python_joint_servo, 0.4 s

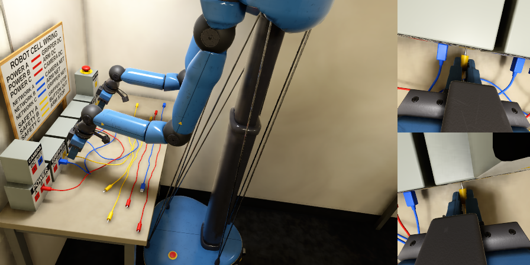R joints -1 3 90 -1 -69 1, 546 -208 881, 40 0 -92, 0 -100 0, 12. L joints -11 4 88 -5 -69 12, 544 139 879, 40 -1 -92, 0 -100 0, 12. Torso joints 802. Base. Camera 124 1029 1711, -5 -81 -58, -99 -4 15
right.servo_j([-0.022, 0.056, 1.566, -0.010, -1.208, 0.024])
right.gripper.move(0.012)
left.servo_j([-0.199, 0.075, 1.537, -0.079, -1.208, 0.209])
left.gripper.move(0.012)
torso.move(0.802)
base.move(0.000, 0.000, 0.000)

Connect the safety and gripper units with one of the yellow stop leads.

right.servo_j([-0.021, 0.126, 1.475, -0.009, -1.186, 0.023])
right.gripper.move(0.000)
left.servo_j([-0.188, 0.148, 1.442, -0.076, -1.180, 0.199])
left.gripper.move(0.000)
base.move(-0.001, 0.000, 0.000)
